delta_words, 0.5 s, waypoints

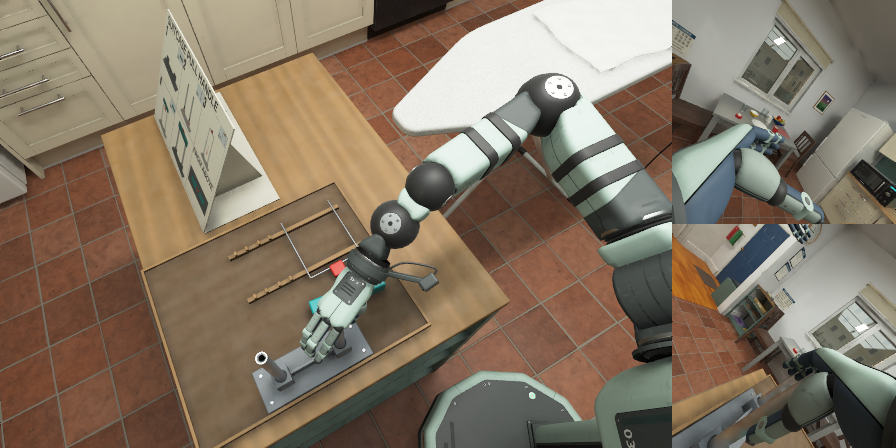R -29 628 151, -24 92 -30, -60 -38 -70, 80, tips 12 -7 104, 17 86 105, 3 85 105, -10 86 102. L -15 372 -199, -52 4 85, 85 0 52, 81, tips 13 10 103, 18 -89 104, 3 -89 105, -11 -90 102. Base. Camera 794, -4 87 49, 100 5 0

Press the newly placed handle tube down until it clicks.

R right 1 down 27 near 1 tipaway 0 open 1t500500500i500500499m500500500r500500500 L right 1 B500500500
